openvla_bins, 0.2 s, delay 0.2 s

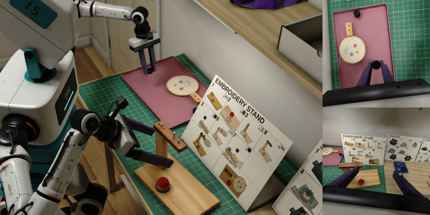R -7 113 1290, 71 30 63, 38 60 -70, 128. L -52 -168 1985, 14 83 54, -84 39 -38, 31. Base. Camera 1275, 0 -76 -65

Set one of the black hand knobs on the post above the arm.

128 128 128 128 128 128 255 149 132 90 96 124 102 43 128 128 128
